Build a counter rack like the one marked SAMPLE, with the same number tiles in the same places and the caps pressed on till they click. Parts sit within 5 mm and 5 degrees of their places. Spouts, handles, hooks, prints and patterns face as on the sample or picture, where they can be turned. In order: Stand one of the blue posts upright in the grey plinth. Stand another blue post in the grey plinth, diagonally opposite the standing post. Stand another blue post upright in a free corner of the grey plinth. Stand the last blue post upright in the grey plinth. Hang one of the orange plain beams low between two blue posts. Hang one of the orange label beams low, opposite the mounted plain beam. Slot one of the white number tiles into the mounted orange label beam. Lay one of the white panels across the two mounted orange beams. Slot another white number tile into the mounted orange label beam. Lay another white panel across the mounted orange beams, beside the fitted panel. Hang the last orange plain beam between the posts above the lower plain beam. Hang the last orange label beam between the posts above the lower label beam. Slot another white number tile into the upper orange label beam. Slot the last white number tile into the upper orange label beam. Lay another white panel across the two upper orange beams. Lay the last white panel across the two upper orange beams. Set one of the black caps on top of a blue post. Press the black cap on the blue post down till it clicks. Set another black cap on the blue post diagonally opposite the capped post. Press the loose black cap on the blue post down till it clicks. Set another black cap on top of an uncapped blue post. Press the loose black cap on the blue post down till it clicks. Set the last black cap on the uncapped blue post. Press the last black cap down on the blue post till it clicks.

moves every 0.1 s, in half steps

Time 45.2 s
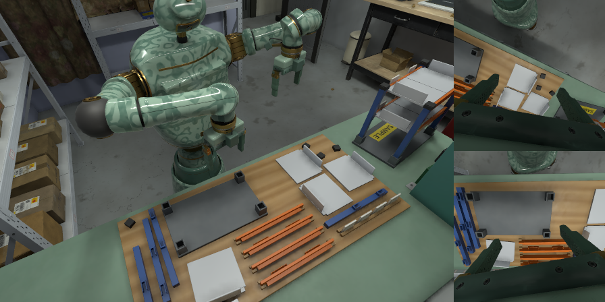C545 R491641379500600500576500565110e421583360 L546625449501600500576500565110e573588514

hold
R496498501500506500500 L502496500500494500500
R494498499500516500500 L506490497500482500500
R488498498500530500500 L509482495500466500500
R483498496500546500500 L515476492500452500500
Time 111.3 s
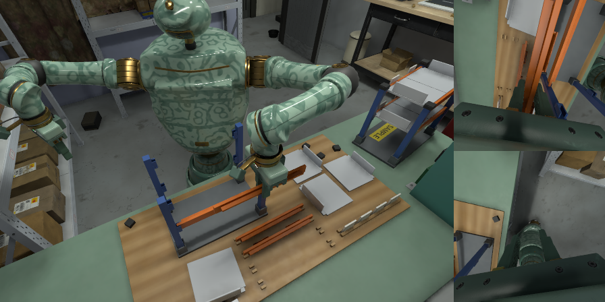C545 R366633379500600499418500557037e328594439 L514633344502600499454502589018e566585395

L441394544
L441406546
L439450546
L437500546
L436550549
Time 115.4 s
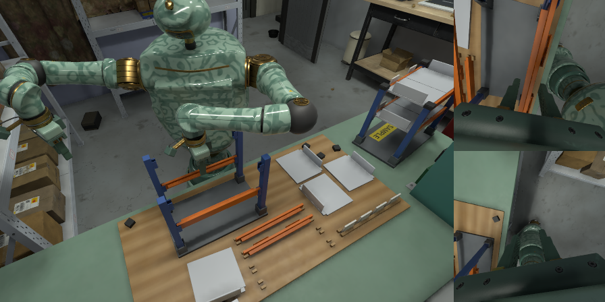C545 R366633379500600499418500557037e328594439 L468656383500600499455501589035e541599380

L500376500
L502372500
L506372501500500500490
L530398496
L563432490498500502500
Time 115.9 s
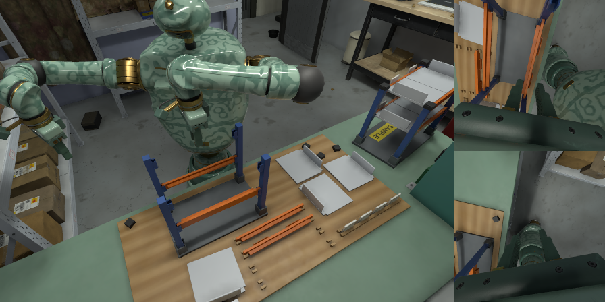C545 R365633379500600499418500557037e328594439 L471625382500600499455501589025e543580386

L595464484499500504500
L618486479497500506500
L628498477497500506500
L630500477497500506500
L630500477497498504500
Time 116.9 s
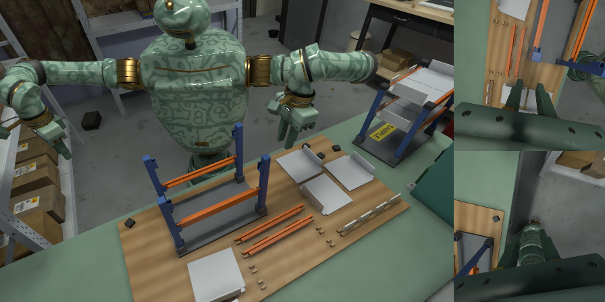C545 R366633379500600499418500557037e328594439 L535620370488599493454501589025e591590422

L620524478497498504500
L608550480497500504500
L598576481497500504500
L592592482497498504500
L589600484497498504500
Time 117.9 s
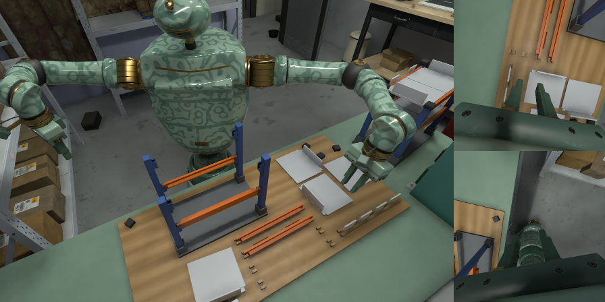C545 R366633379500600499418500557037e328594439 L586661361476596488454500589025e600608441

L585602485495500505500
L583600485497498504500
L571586489497498504500
L553562491
L532536496498500500500
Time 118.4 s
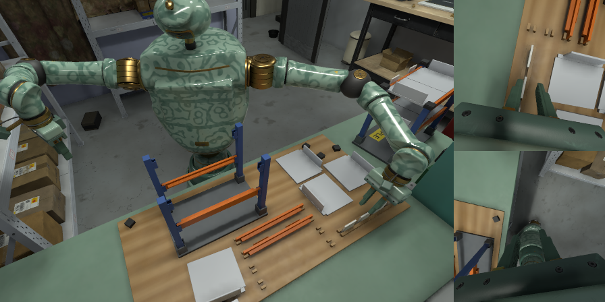C545 R366633379500600499418500557037e328594439 L605684358471595485453500588025e598612433

L512516498
hold
hold
L500502500
L502518500
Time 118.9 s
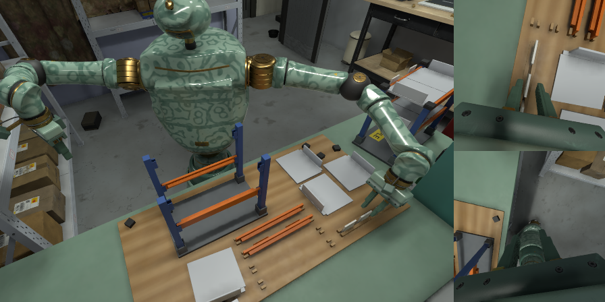C545 R366633379500600499418500557037e328594439 L606686358471595485453500588025e597612431

L502536500
L500540500
L500532500e495504491
L500518502e497498494
L500506500
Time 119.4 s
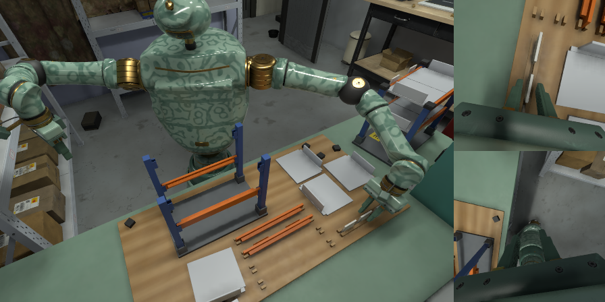C545 R366633379500600499418500557037e328594439 L607694358471595485453500588025e596614428

hold
hold
L500498502500500498475
hold
hold
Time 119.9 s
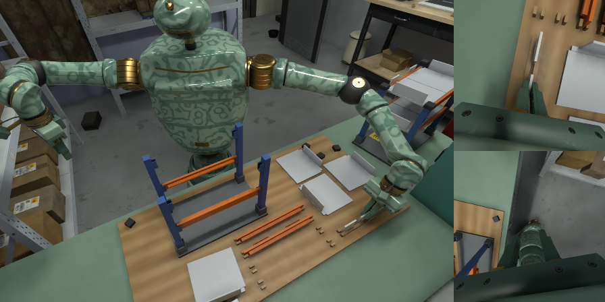C545 R366633379500600499418500557037e328594439 L607694358472595485453501589005e596614429

hold
hold
hold
L498492500
L496480501
L484458502
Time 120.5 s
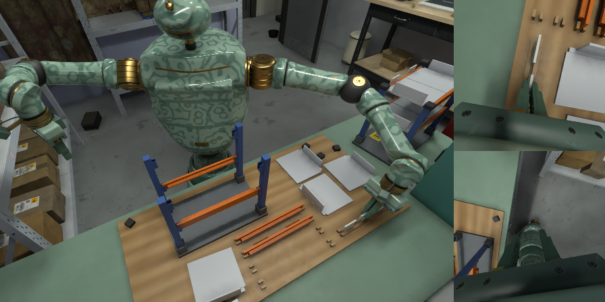C545 R366633379500600499418500557037e328594439 L606691358472595485453501588004e597613429

L467436506
L437420510
L415412513
L403408513
L401408513
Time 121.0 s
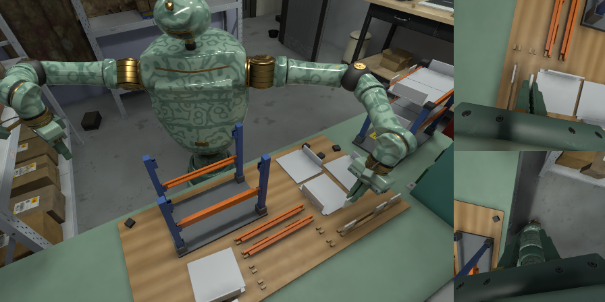C545 R366633379500600499418500557037e328594439 L586669360473595484453502588004e600609441

L401410515
L399408515
L399408515
L399408513
L399408513
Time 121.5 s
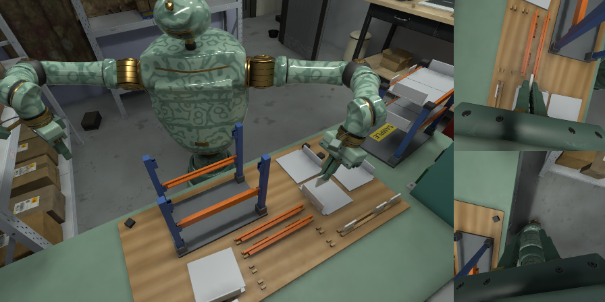C545 R366633379500600499418500557037e328594439 L560645364472595483453502588004e600606441

L399408513
L399408513e484460454
L399410513e479454448
L397408513500502502500e472448441
L399410515e466446440
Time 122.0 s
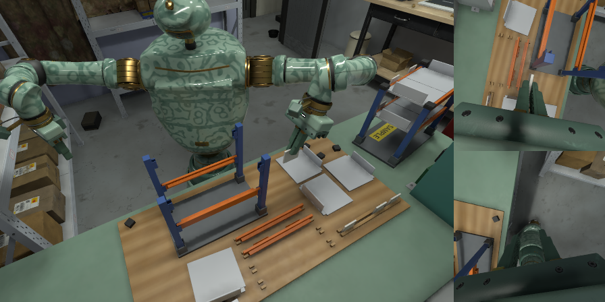C545 R366633379500600499418500557037e328594439 L534621367472595483453502588004e595596428

L399408513
L399416515
L399450515
L397488515
L395530514500502502500
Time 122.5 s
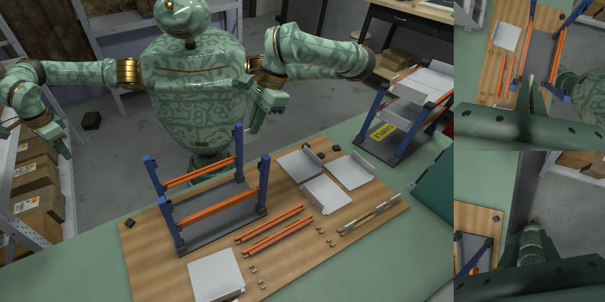C545 R366633379500600499418500557037e328594439 L506608371472594483453501588004e583583413

L393562514
L393578514
L393580514
L391580516
L391580516
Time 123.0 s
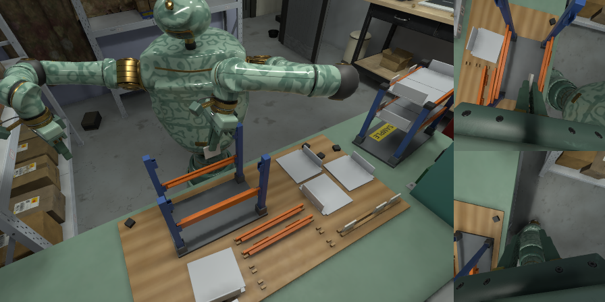C545 R366633379500600499418500557037e328594439 L477628375471594484454501589004e567586395

L391582516e407520439
L393580516
L403578515
L421572510
L450556506
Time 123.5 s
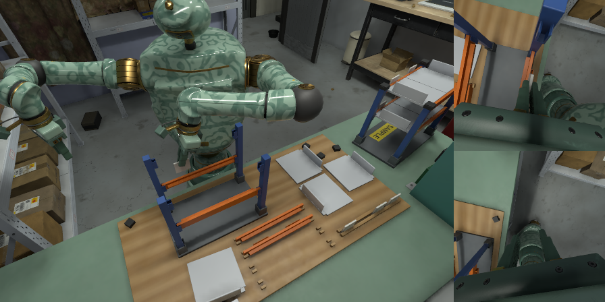C545 R365633379500600499418500557037e328594439 L453648379470594485455500589004e543592382

L478536503
L494518501
L500506500
hold
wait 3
L502500500
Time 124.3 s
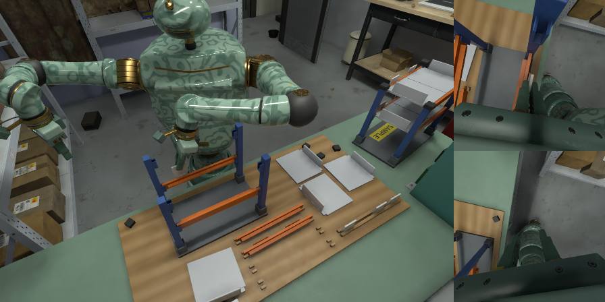C545 R366633379500600499418500557037e328594439 L451651379470594484455500589004e540595380

hold
hold
hold
L502504504
L502510504
L502516502
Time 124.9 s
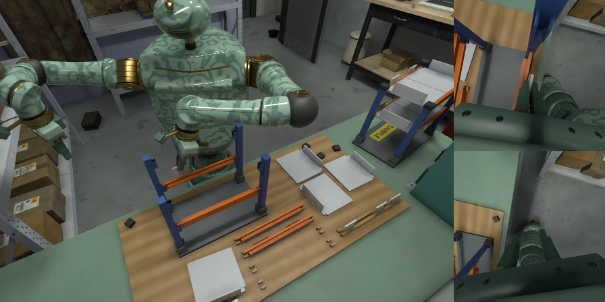C545 R366633379500600499418500557037e328594439 L452652379470594484455500589004e540596380

L502518500
L502520500
L500520500500502500500
L500518500
L500514500
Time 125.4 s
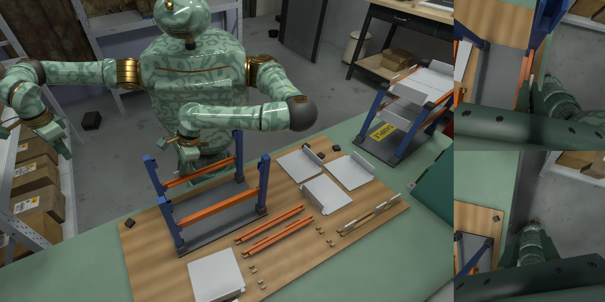C545 R366633379500600499418500557037e328594439 L452658379470594485456500590004e540599380

L500508502
L500502502
hold
hold
L500500500500500500517
hold
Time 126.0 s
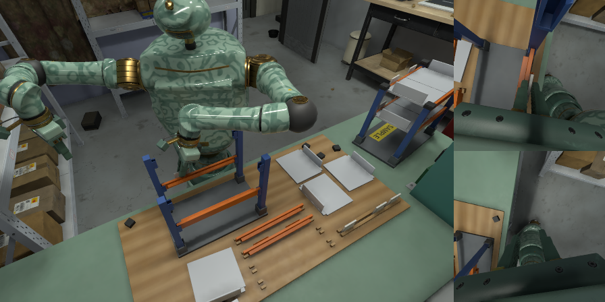C545 R366633379500600499418500557037e328594439 L452659379470594485456500590021e540600380

hold
hold
L500490502500498500500
L502474502
L504450499502492498500
L510424499503482496500
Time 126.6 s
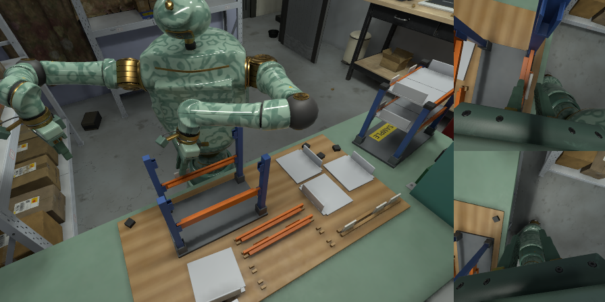C545 R366633379500600499418500557037e328594439 L452655379470594484454500589021e540597380

L534422500505472493504
L575446500505466491500
L609472498507460489500
L629490497509458491500
L635500499511458491500
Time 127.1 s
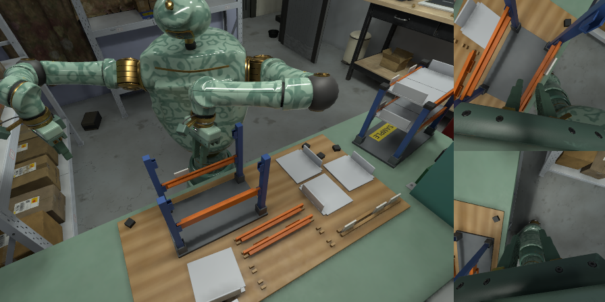C545 R366633379500600499418500557037e328594439 L473641378483597482427500569025e555588387

L639502500511456491500
L639500500511456491500
L639502502511458493500
L635506503511458493500
L633514501513456494500
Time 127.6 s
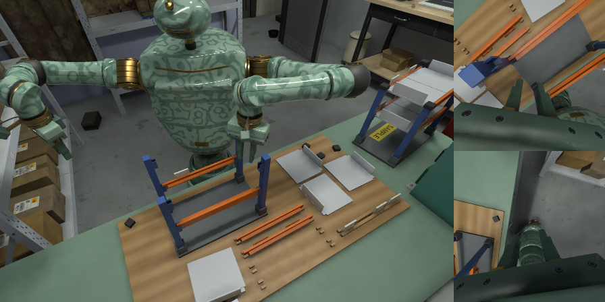C545 R366633379500600499418500557037e328594439 L509641377495599488407500536025e581591406

L623534502513456494500
L613560501513456494500
L605580502514456496500
L599590503512458498500
L597594503512458498500
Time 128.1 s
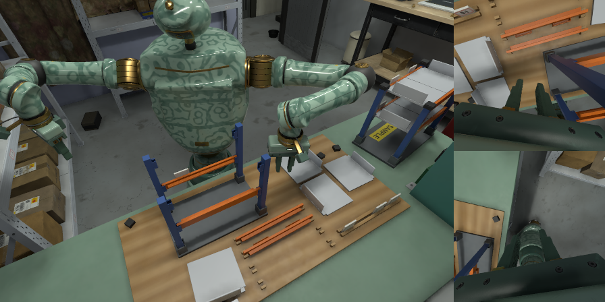C545 R366633379500600499418500557037e328594439 L539657378500600499400500496025e595602425

L597596503512456500500
L595594504512458500500
L593592502510458501500
L581578502508464501500
L561558504506474501500
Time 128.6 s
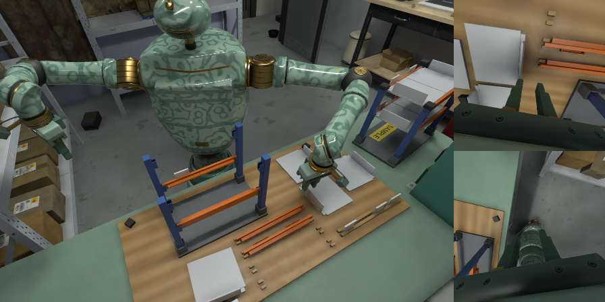C545 R366633379500600499418500557037e328594439 L563681378496599509408500460025e599610435

L537536503504484501500
L514516502
hold
hold
hold
hold
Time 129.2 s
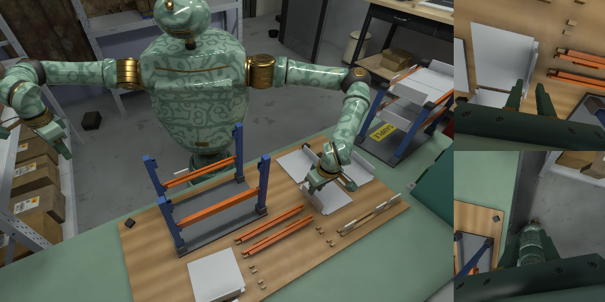C545 R366633379500600499418500557037e328594439 L567686379495599511412501453025e599611436

L502512500
L502526498
L500540498
L500548500498500500500e496502486
L500540502
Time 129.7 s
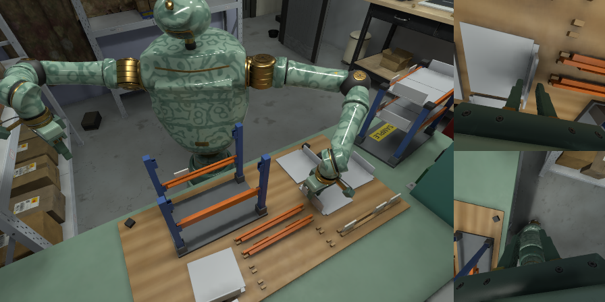C545 R366633379500600499418500557037e328594439 L567694378495599511411501454025e598612434

L500524500
L500512500
hold
hold
L498498502500500498475
